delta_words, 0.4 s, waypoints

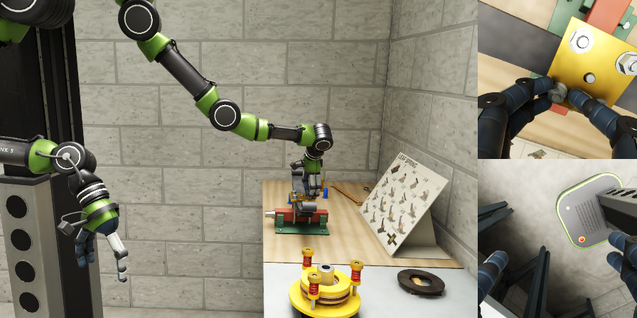R -291 418 755, -1 100 1, -83 -1 56, 103, tips 0 -61 145, 12 59 147, -12 59 147. L 268 452 1358, 1 100 -3, -25 3 97, 15, tips 0 20 145, 12 -13 147, -12 -12 147. Base. Camera 1435, 0 23 97, 100 -1 0

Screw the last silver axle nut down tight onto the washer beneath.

R right 0 open 1t500500500i500500499m500500499 L down 1 tipaway 0 close 15t500489496i500508497m500507497 B500500500
